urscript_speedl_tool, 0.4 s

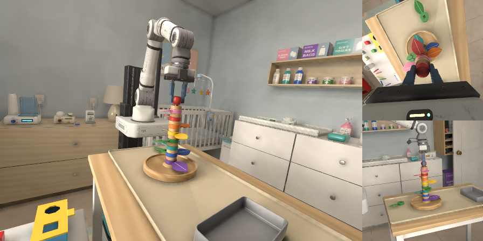R -14 24 653, 0 100 0, 94 0 34, 35. Base. Camera 320, 2 16 99, 99 -10 0

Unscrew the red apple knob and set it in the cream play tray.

speedl(in_tool([0.000, -0.001, 0.000, 0.02, 0.01, -2.18]), a=5)
rq_move(255)
set_base([0.000, 0.000, 0.000])
